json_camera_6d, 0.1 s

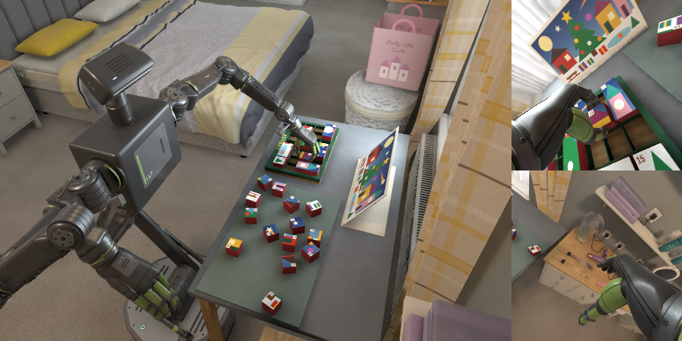R -225 260 810, 4 74 67, 93 22 -29, 96, tips 15 -12 123, 21 106 124, 4 106 125, -13 107 122, -28 104 102. L 215 -63 1652, 4 74 68, -93 -22 30, 41, tips 15 -18 125, 24 -73 126, 6 -74 125, -10 -43 56, -22 -42 51. Base. Camera 1909, -4 -73 -68
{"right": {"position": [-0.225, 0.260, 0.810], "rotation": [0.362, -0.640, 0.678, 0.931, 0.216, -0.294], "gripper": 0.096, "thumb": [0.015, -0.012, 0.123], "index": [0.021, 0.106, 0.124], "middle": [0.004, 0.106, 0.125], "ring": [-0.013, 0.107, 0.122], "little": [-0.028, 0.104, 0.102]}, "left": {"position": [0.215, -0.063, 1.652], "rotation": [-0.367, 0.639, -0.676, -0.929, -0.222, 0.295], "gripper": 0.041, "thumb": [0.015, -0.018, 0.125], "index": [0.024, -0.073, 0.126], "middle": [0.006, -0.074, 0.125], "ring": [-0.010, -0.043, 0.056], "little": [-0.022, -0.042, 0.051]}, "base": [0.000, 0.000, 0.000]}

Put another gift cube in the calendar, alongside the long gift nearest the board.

{"right": {"position": [-0.225, 0.260, 0.810], "rotation": [0.362, -0.641, 0.676, 0.931, 0.216, -0.294], "gripper": 0.096, "thumb": [0.015, -0.012, 0.123], "index": [0.021, 0.106, 0.124], "middle": [0.004, 0.106, 0.125], "ring": [-0.013, 0.107, 0.122], "little": [-0.028, 0.104, 0.102]}, "left": {"position": [0.216, -0.058, 1.657], "rotation": [-0.367, 0.639, -0.676, -0.929, -0.223, 0.295], "gripper": 0.026, "thumb": [0.016, -0.033, 0.122], "index": [0.023, -0.065, 0.125], "middle": [0.006, -0.066, 0.123], "ring": [-0.011, -0.042, 0.057], "little": [-0.021, -0.041, 0.051]}, "base": [0.000, 0.000, 0.000]}
